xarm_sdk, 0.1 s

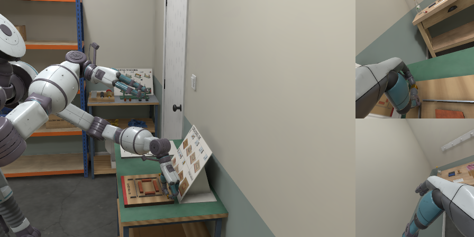R 702 -213 1434, 83 35 -43, 39 -92 2, 119, tips 21 -14 152, 30 130 154, 6 130 155. L 833 1 846, 0 -1 -100, -63 77 -1, 2, tips 24 -41 133, 27 -72 135, 9 -56 79. Base. Camera 887 -1532 1729, -2 95 -30, 100 3 3
right.set_servo_cartesian([701.9, -212.7, 1434.5, 176.8, -64.3, 26.1])
right.set_gripper_position(850)
right.move_thumb(21.3, -13.6, 151.9)
right.move_index(29.9, 129.6, 153.6)
right.move_middle(5.8, 130.2, 154.5)
left.set_servo_cartesian([833.3, 1.3, 845.8, -179.6, 0.0, -140.7])
left.set_gripper_position(15)
left.move_thumb(24.2, -41.4, 132.8)
left.move_index(26.9, -72.0, 135.4)
left.move_middle(8.9, -55.7, 79.2)
base.move(0.0, 0.0, 0.0)

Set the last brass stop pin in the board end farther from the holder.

right.set_servo_cartesian([702.1, -212.6, 1434.6, 176.8, -64.3, 26.1])
right.move_thumb(21.2, -13.5, 151.9)
left.set_servo_cartesian([833.3, 1.2, 842.4, -179.6, 0.0, -140.7])
left.set_gripper_position(0)
left.move_thumb(24.9, -46.5, 130.1)
left.move_index(27.9, -65.8, 132.9)
left.move_middle(8.9, -55.8, 79.3)
